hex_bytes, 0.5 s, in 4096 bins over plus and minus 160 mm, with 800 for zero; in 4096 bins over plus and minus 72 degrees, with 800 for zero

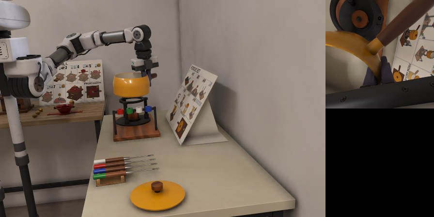R -83 235 1340, 3 99 12, 88 -9 47, 8. Base. Camera 445, -1 25 97, 100 6 0

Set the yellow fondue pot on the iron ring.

C618A988E819806537FF4800800800
